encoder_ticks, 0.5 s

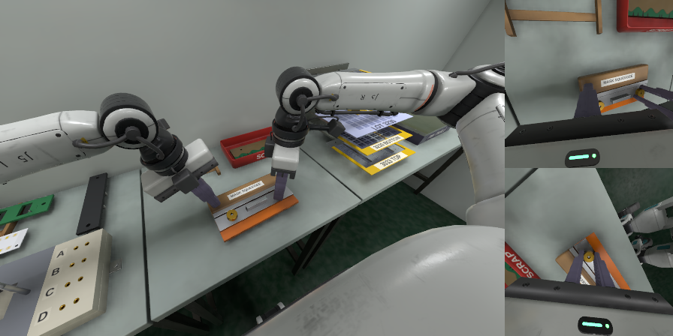R joints 103 57 -95 123 -80 91 15, 369 -226 45, 0 0 -100, -78 63 0, 24. L joints 95 18 -89 100 -84 73 -93, 414 -59 44, 2 -31 -95, 8 -95 32, 0. Torso joints 229. Base. Camera 143 -36 402, 65 -32 -69, -44 -90 0
3225,2701,964,3452,1133,3086,2214,24,3129,2252,1034,3191,1095,2880,991,0,229,0,0,2048

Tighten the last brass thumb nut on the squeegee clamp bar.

3246,2699,940,3449,1140,3073,2892,0,3125,2250,1030,3188,1093,2878,990,0,228,0,0,2048
